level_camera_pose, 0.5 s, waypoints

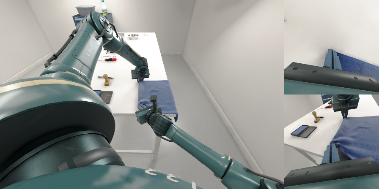R -8 451 411, -41 41 81, 89 -1 45, 4. L -22 465 681, -10 85 52, 98 1 18, 3. Camera 1307, 0 66 75, 100 0 0
R498613353459541581589499545004 L495616420490585552598501518003

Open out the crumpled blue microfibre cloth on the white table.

R498613353459541581589499546000 L494616420490585552598501518000
